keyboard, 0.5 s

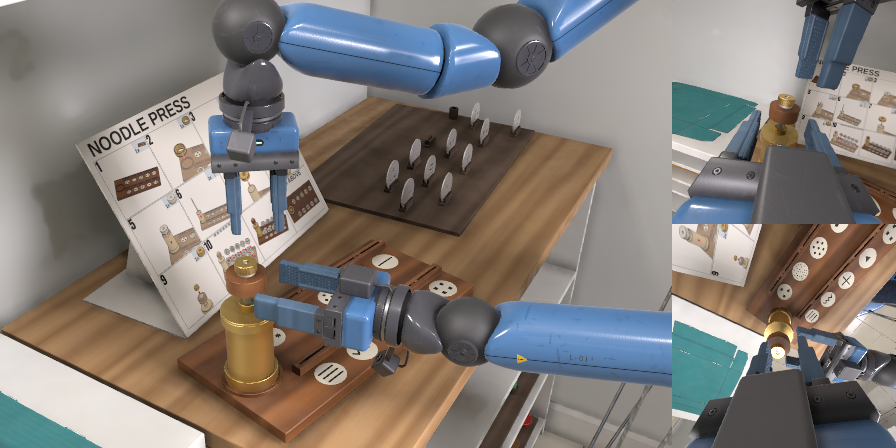R -85 435 760, 0 100 0, 99 0 16, 38. L -60 506 718, -95 -1 31, 31 0 95, 64. Base. Camera 670, 1 50 86, 100 -1 0

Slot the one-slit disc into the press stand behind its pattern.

R> d55 f32 w112 k1 e9 j4 x9 L> d13 s4
